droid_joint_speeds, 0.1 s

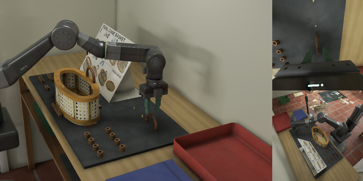R joints 28 64 29 0 86 -116, 670 -396 89, 0 0 -100, 100 -3 0, 36. Torso joints 372. Base. Camera -58 -1510 824, 45 78 -44, 87 -49 4

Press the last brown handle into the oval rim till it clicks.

[0.00, 0.07, 0.06, 0.00, -0.13, 0.00, 0.67, 0.000, 0.000, 0.000, 0.00]
